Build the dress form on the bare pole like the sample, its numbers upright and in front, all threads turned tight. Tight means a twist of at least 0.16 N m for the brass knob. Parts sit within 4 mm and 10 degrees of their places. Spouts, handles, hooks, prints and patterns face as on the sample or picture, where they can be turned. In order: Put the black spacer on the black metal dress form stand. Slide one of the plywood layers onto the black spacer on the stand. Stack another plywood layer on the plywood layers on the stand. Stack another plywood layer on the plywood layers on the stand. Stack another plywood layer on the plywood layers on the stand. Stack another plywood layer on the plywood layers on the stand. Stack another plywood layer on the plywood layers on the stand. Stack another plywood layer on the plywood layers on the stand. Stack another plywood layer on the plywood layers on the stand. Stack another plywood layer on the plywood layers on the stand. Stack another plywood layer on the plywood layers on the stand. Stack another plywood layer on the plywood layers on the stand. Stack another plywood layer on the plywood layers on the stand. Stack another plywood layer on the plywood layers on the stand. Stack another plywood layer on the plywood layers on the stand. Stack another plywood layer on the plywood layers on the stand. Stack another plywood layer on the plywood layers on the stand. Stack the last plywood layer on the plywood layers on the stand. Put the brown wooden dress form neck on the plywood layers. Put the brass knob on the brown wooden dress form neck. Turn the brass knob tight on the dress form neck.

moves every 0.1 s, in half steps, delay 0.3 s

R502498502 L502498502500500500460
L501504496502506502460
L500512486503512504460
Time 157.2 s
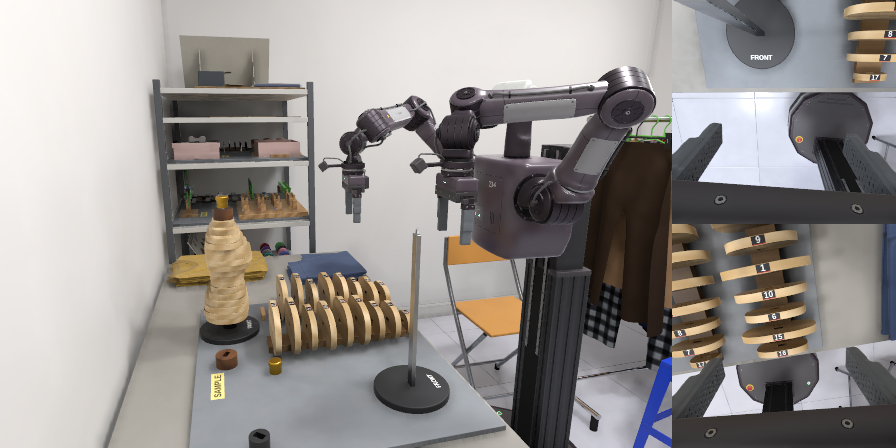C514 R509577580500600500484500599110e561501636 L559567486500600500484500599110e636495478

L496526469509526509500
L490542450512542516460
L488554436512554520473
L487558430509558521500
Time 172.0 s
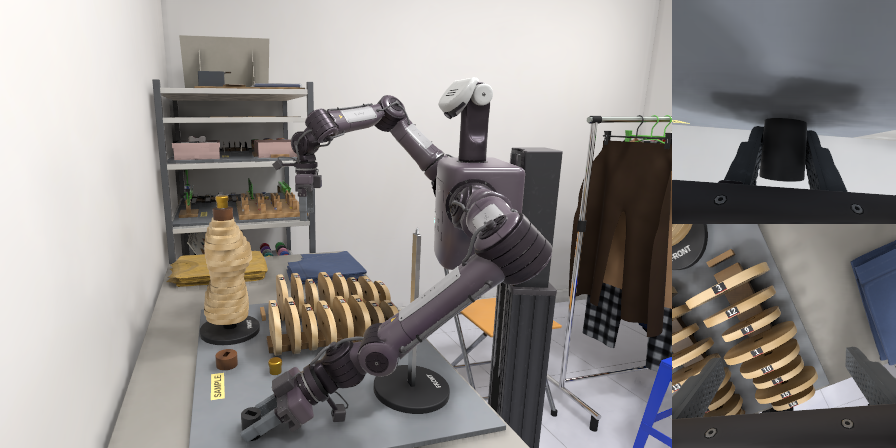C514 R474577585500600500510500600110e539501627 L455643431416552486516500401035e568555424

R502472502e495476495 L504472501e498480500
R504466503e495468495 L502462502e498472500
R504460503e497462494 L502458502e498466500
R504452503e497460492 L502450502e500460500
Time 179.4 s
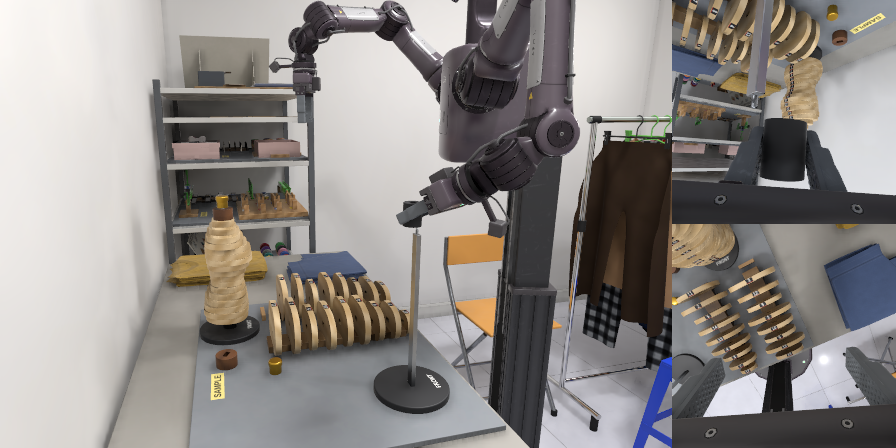C514 R474508586500600500510500600110e539432627 L531551463437552558432499427035e580440440

L505518505
L504516503
L504512503
L504508503
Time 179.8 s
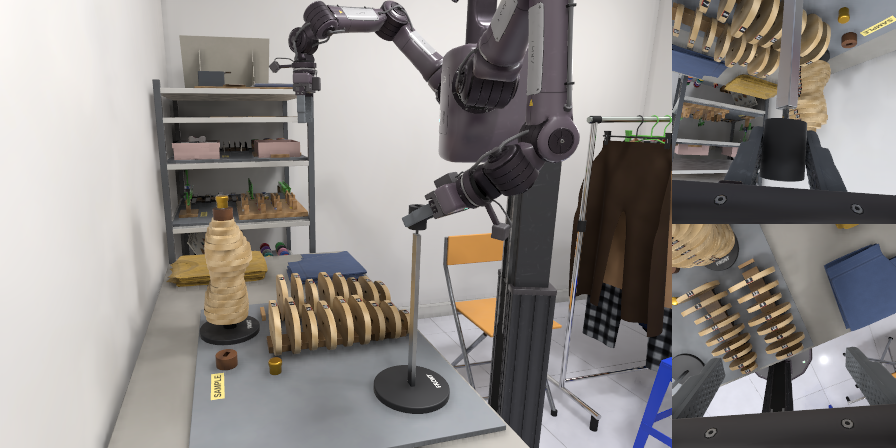C514 R474508586500600500510500600110e539432627 L534555468437552558432500427035e579442438

hold
L502500502
hold
hold
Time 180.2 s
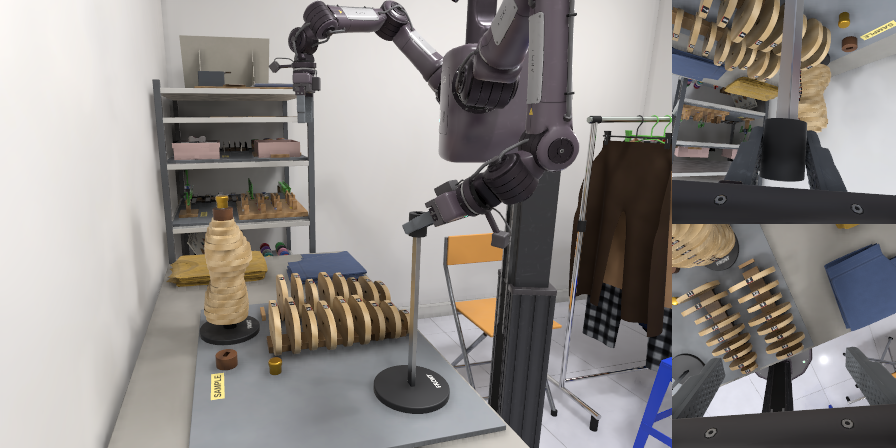C514 R474508585500600500510500600110e539432627 L535558468437552558432499427035e578445436

L504514503
L504536503
L502564500
L502586500
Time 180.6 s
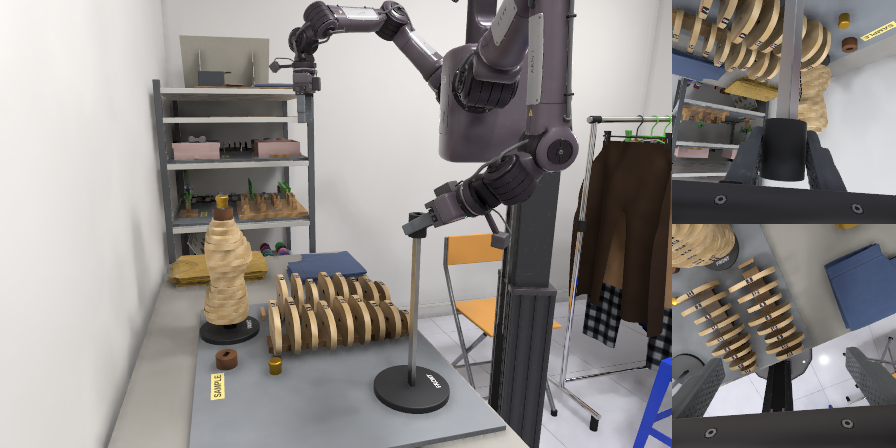C514 R474508585500600500510500600110e539432627 L535558468437552558432500427035e578445436

L502596500
L504598501
L504600503
L502600502
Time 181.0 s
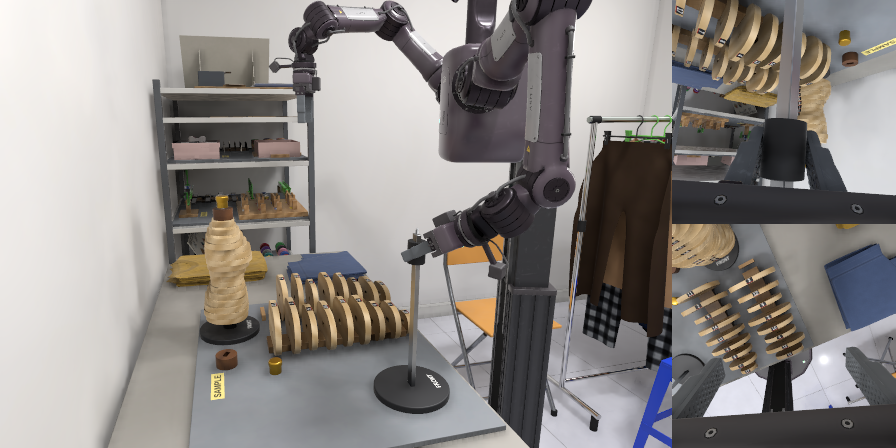C514 R474508585500600500510500600110e539432627 L534574468437551558432500427035e576459429

L502598502
L504598501
L504598501
L502600502
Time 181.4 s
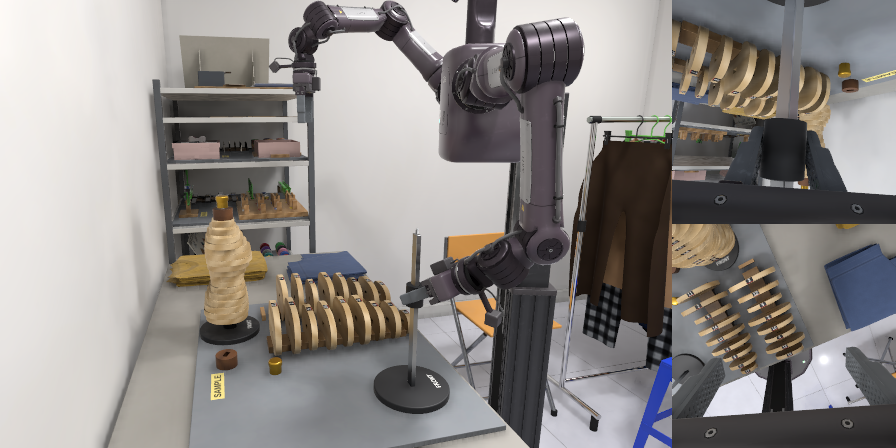C514 R474508585500600500510500600110e539432627 L534597468437551559432500427035e572483424

L502600502
L502596500e495600538
L502586500e500588542
L502572500e507572541
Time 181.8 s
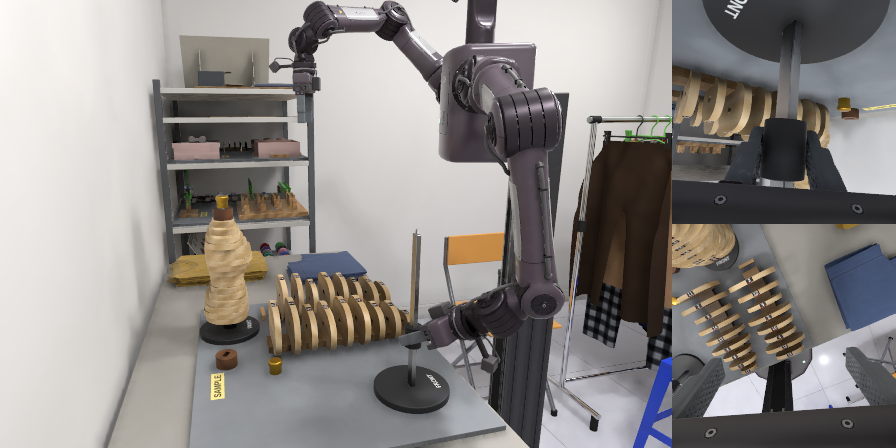C514 R474508585500600500510500600110e539432627 L534619469437551559432500427035e569506427

L504546501
L502522500498498500514
L502508500
hold
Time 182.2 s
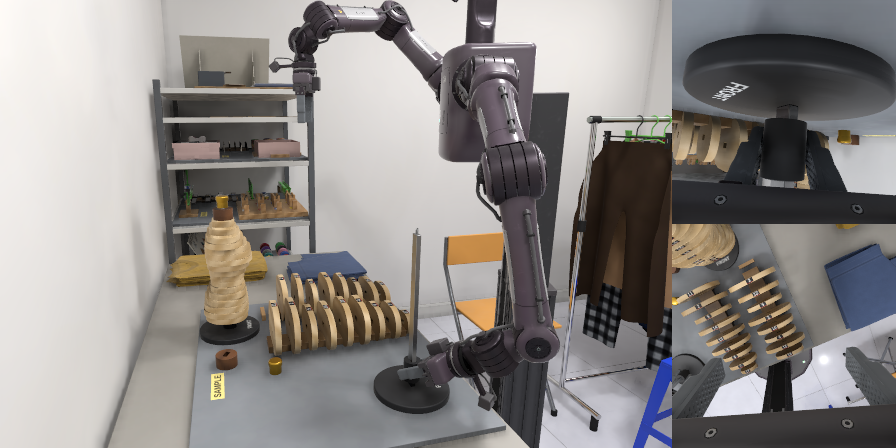C514 R474508585500600500510500600110e539432627 L535637469437551559432500427035e570527436

hold
hold
L502498500
hold
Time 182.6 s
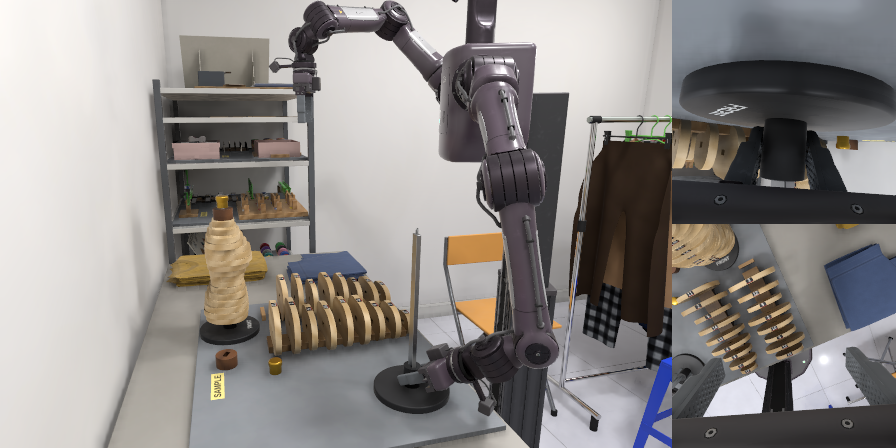C514 R474508585500600500510500600110e539432627 L535639469437552558432500426042e571530438

L502498500
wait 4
L509494495
L520490487
L536482474
L549478466
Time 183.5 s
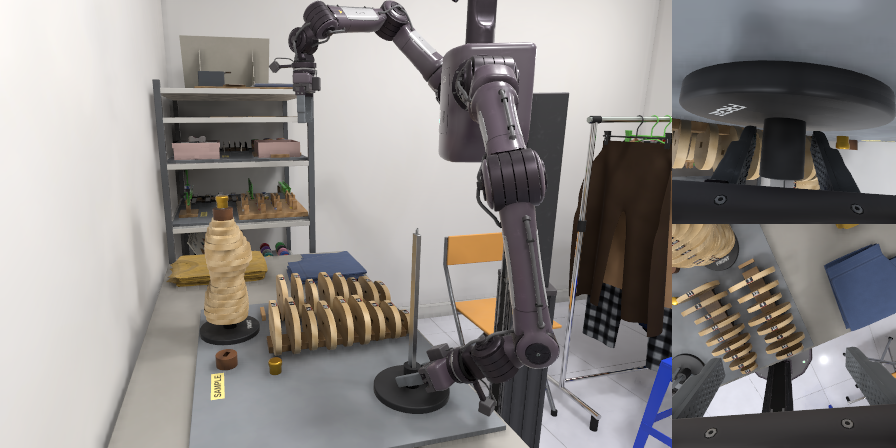C514 R474508585500600500510500600110e539432627 L535639468437552558432499426049e571529437

L565480468
L578484476e547498498
L587492485e562502504
L592496492e567508513
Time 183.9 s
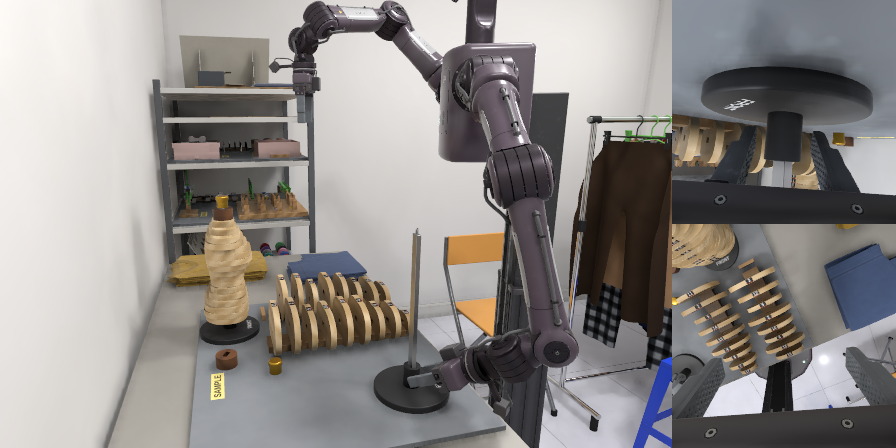C514 R474508585500600500510500600110e539432627 L542636463437552558432500426049e574528436

L590498494e566512519
L581500495e564512521
L559500496e548510518
L537498497e528506514
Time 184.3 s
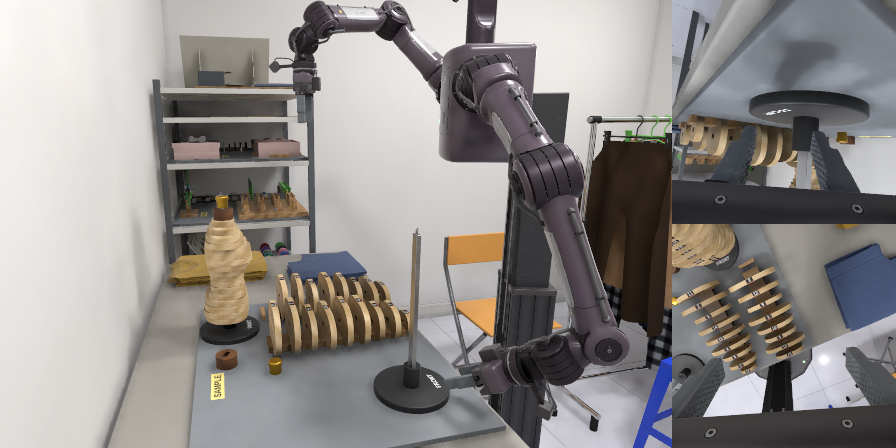C514 R474508585500600500510500600110e539432627 L560634458437552558432500426049e586528437

L516498500e513504508
hold
L500500502
hold
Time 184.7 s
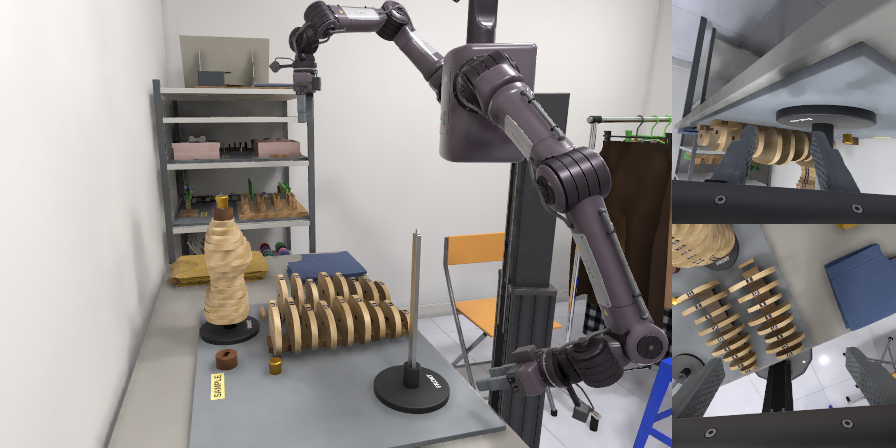C514 R474508585500600500510500600110e539432627 L573634457437552558432499426049e597530441

hold
hold
B500502504
B499509515
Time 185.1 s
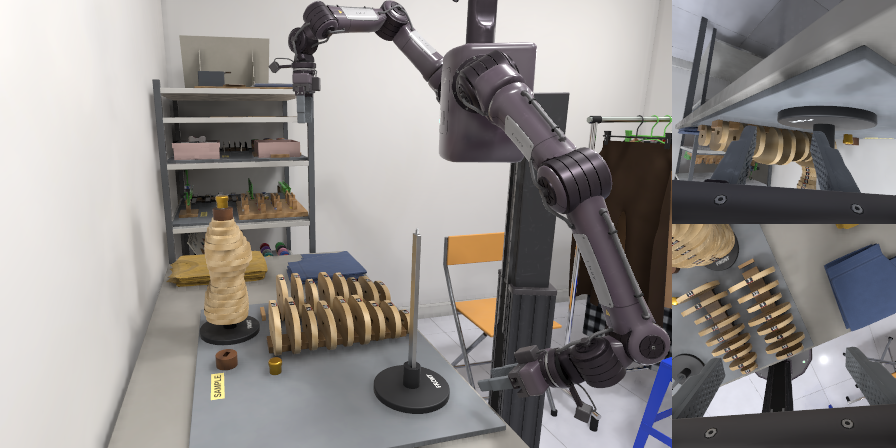C514 R474508585500600500510500600110e539432627 L574634457437552558432500426049e598530441

B498519531
B496528547
B495535558
B494539565
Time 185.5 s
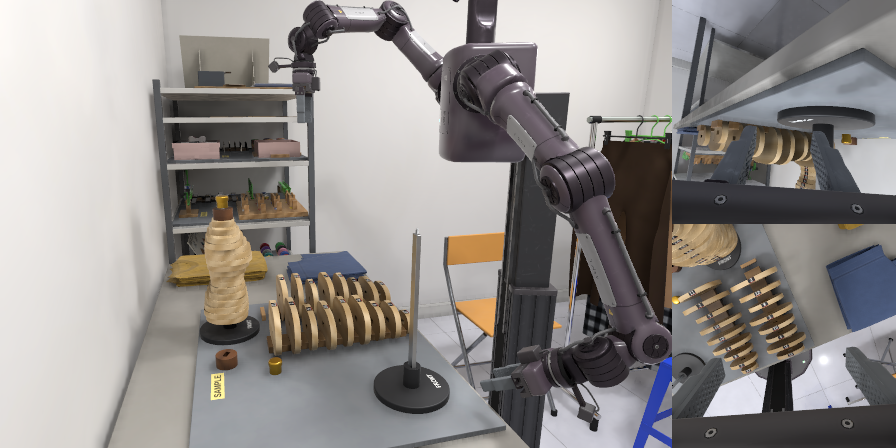C514 R474508583500600500508500600110e537432624 L575634456436552556434499425049e600530440

B494540567
B494538565
B495534558
B496528547
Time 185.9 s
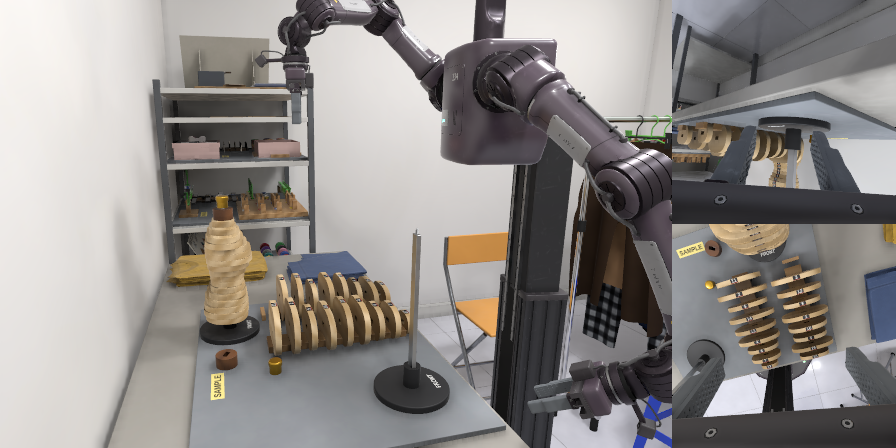C514 R472508545500600500491500600110e528432598 L593634437427552545447499415049e620530427

B497520534
B499510519
hold
hold
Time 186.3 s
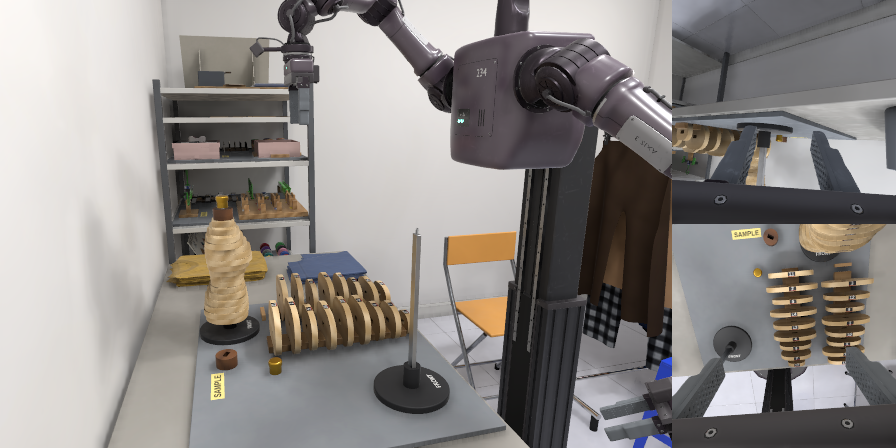C514 R477508506500600501473500596110e522432569 L616634422420552531463500407049e644530416

hold
hold
hold
hold
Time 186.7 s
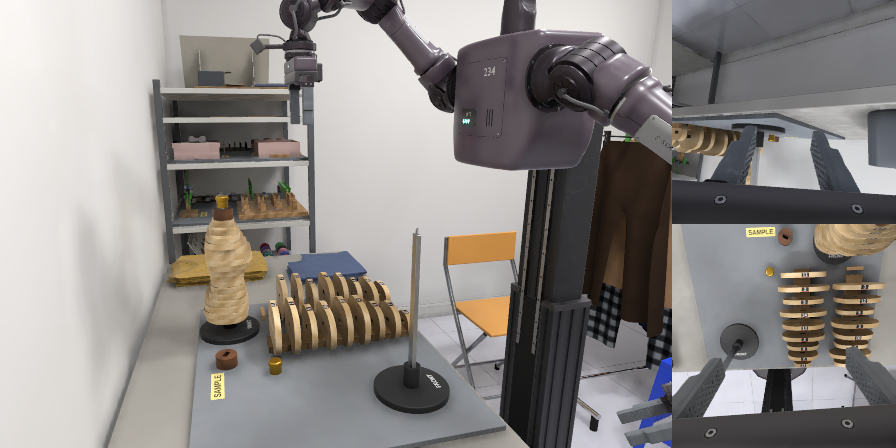C514 R478508500500600500470500595110e521432564 L620634421419552528467499406049e648530415

hold
hold
hold
hold
